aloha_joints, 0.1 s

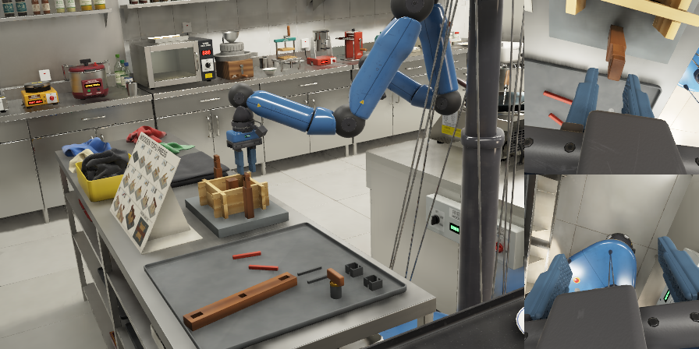R joints 20 -21 140 0 -104 -1, 325 -302 200, 24 -8 -97, -32 -95 0, 94. L joints 12 23 89 0 -112 -55, 558 313 194, 1 0 -100, -69 -72 -1, 29. Torso joints 834. Base. Camera -42 1884 719, 31 -90 -31, -95 -31 -7
[0.203, 0.407, 1.562, 0.004, -1.956, -0.964, 0.31, 0.343, -0.363, 2.437, 0.005, -1.815, -0.014, 1.00, 0.834, 0.000, 0.000, 0.000]

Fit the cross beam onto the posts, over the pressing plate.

[0.272, 0.367, 1.603, 0.004, -1.955, -0.876, 0.36, 0.340, -0.364, 2.438, 0.004, -1.815, -0.012, 1.00, 0.834, 0.000, 0.000, 0.000]
